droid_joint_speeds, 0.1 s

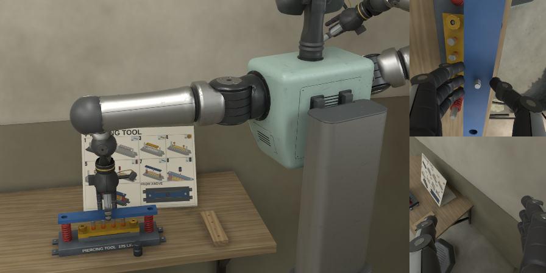R joints 56 131 -24 138 -34 31 -157, 412 -344 631, 71 33 -62, 52 -85 14, 126, tips 0 -75 145, 23 74 147, 0 74 147, -23 74 147. L joints 89 79 -115 105 -65 -7 99, 409 473 154, 1 1 -100, -96 27 -1, 38, tips 0 28 144, 23 -28 147, 0 -27 147, -23 -28 146. Torso joints 904. Base. Camera -1102 933 1106, 81 -43 -41, -47 -88 1

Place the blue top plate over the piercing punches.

[-0.01, 0.00, 0.01, 0.00, 0.00, 0.00, 0.00, 0.00, 0.000, 0.000, 0.000, 0.000, 0.000, 0.000, 0.000, 0.000, 0.000, 0.000, 0.000, 0.000, 0.00, 0.00, 0.00, -0.01, 0.00, 0.00, 0.00, 0.82, 0.000, 0.000, 0.000, 0.000, 0.000, 0.000, 0.000, 0.000, 0.000, 0.000, 0.000, 0.000, 0.000, 0.000, 0.000, 0.00]
